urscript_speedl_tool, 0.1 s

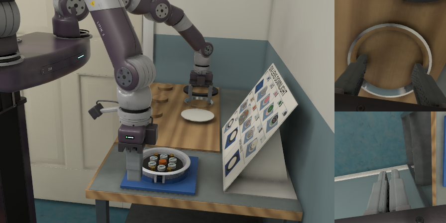R -55 416 703, 1 100 0, 13 0 99, 7. L 160 526 1527, -1 100 -1, 100 1 -9, 72. Base. Camera 553, 1 36 93, 100 -4 0

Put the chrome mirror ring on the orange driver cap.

speedl(in_tool([0.000, 0.000, 0.000, 0.00, 0.00, 0.00]), a=5) # right
rq_move(232) # right
speedl(in_tool([0.003, -0.006, 0.010, 0.00, 0.00, 0.00]), a=5) # left
rq_move(11) # left
set_base([0.000, 0.000, 0.00])
